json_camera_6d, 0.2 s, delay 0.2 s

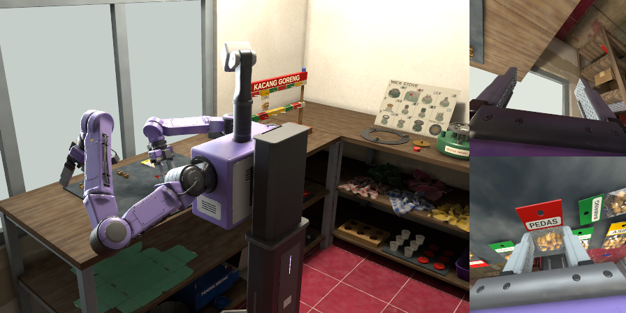R -278 85 1893, 25 96 13, 66 -27 70, 48. L -498 59 1419, -48 73 48, -35 35 -87, 94. Base. Camera 1621, 1 -93 -37
{"right": {"position": [-0.278, 0.085, 1.893], "rotation": [-0.706, 0.091, 0.702, 0.661, -0.270, 0.700], "gripper": 0.048}, "left": {"position": [-0.498, 0.059, 1.419], "rotation": [0.805, 0.587, -0.092, -0.351, 0.345, -0.870], "gripper": 0.094}, "base": [0.000, 0.000, 0.000]}

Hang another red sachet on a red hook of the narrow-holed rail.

{"right": {"position": [-0.198, 0.022, 1.954], "rotation": [-0.740, -0.160, 0.654, 0.670, -0.273, 0.691], "gripper": 0.044}, "left": {"position": [-0.497, 0.059, 1.419], "rotation": [0.804, 0.587, -0.092, -0.351, 0.344, -0.871], "gripper": 0.094}, "base": [0.000, 0.000, 0.000]}
